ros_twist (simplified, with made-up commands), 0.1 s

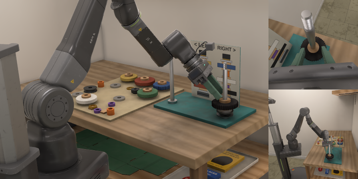R 509 -393 99, 3 -64 -76, -100 -4 0, 48. Base. Camera -927 -705 617, 87 38 -32, 38 -92 -6

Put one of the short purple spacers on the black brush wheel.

twist: {linear: {x: 0.004, y: 0.221, z: 0.035}, angular: {x: 0.00, y: 0.00, z: 0.16}}
gripper: {position: 0.039}
cmd_vel: {linear: {x: 0.000, y: 0.000}, angular: {z: 0.00}}
